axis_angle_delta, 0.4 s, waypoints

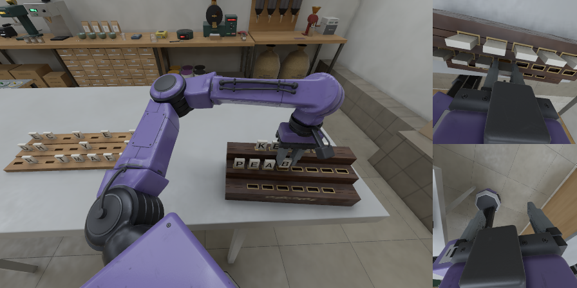R 431 -520 1386, 0 0 -100, -17 -99 0, 94. L 469 124 1177, 0 0 -100, 67 -74 0, 29. Base. Head 45 46. Camera 107 57 1556, 49 49 -72, 71 -71 0

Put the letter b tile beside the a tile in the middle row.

right position: 0.0 0.0 0.0
left position: 0.0 0.0 -1.0; gripper: 1.4
base: 0.0 0.0 0.0
head: -0.2 -0.1
